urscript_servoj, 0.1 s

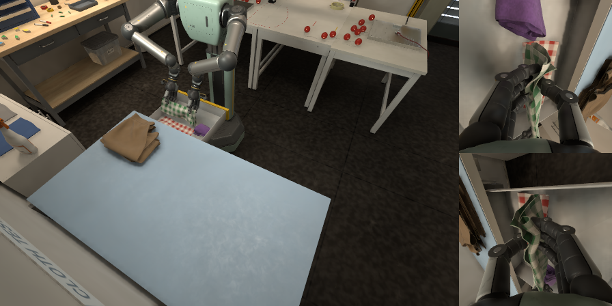R joints 81 20 -122 116 -65 -56 6, 468 -93 807, 55 -1 -83, -83 0 -55, 1, tips 0 -13 145, 23 0 145, 0 6 148, -23 0 145. L joints 80 23 -120 117 -63 -56 0, 468 99 806, 55 0 -84, 84 -1 55, 1, tips 0 8 146, 23 -1 146, 0 -10 149, -23 0 145. Torso joints 762. Base. Camera 1330 866 1824, -53 -29 -80, -48 88 0
servoj([1.4157, 0.3513, -2.1229, 2.0311, -1.1375, -0.9780, 0.0975]) # right
rq_move(254) # right
set_thumb([0.000, -0.013, 0.145]) # right
set_index([0.023, 0.000, 0.145]) # right
set_middle([0.000, 0.006, 0.148]) # right
set_ring([-0.023, 0.000, 0.145]) # right
servoj([1.3980, 0.4032, -2.0970, 2.0405, -1.1033, -0.9827, 0.0042]) # left
rq_move(254) # left
set_thumb([0.000, 0.008, 0.146]) # left
set_index([0.023, -0.001, 0.146]) # left
set_middle([0.000, -0.010, 0.149]) # left
set_ring([-0.023, 0.000, 0.145]) # left
set_torso([0.762])
set_base([0.000, 0.000, 0.0000])

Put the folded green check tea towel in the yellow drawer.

servoj([1.3931, 0.3477, -2.1419, 2.0126, -1.1007, -1.0144, 0.0712]) # right
rq_move(255) # right
set_thumb([0.000, -0.002, 0.140]) # right
set_index([0.023, -0.001, 0.145]) # right
set_middle([0.000, -0.004, 0.144]) # right
set_ring([-0.023, -0.003, 0.144]) # right
servoj([1.3778, 0.4038, -2.1172, 2.0243, -1.0546, -1.0167, -0.0325]) # left
rq_move(255) # left
set_thumb([0.000, -0.005, 0.140]) # left
set_index([0.023, 0.001, 0.144]) # left
set_middle([0.000, 0.002, 0.144]) # left
set_ring([-0.023, 0.003, 0.144]) # left
